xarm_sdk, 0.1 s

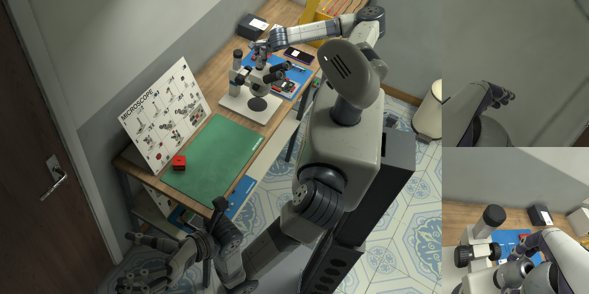R 357 -579 1069, 0 1 -100, 53 -85 0, 31, tips 14 23 124, 24 69 126, 6 70 125, -10 43 56, -22 42 51. L 415 523 1480, 95 27 17, 32 -88 -35, 96, tips 15 12 123, 21 -106 124, 4 -106 125, -13 -107 122, -28 -104 102. Base. Camera 187 784 2241, 14 -59 -79, -96 -27 4
right.set_servo_cartesian([357.1, -579.4, 1068.9, -179.7, -0.3, 32.1])
right.set_gripper_position(275)
right.move_thumb(14.5, 23.4, 124.3)
right.move_index(24.2, 69.3, 125.6)
right.move_middle(6.1, 69.6, 124.7)
right.move_ring(-10.0, 42.9, 55.7)
right.move_little(-21.8, 41.7, 50.7)
left.set_servo_cartesian([414.5, 522.6, 1480.4, -63.2, -67.2, -99.1])
left.set_gripper_position(850)
left.move_thumb(15.0, 12.0, 123.1)
left.move_index(21.1, -105.6, 124.2)
left.move_middle(3.9, -106.2, 125.3)
left.move_ring(-12.6, -106.9, 121.5)
left.move_little(-28.2, -104.4, 102.2)
base.move(0.0, 0.0, 0.0)

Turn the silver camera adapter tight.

right.set_servo_cartesian([358.5, -579.4, 1068.1, -180.0, 0.1, 1.6])
right.set_gripper_position(144)
right.move_thumb(18.4, 40.8, 120.3)
right.move_index(22.8, 60.2, 123.6)
right.move_middle(6.1, 63.5, 122.8)
right.move_ring(-10.5, 42.4, 56.1)
right.move_little(-21.3, 41.3, 51.5)
left.set_servo_cartesian([415.7, 522.9, 1480.0, -63.3, -67.2, -99.0])
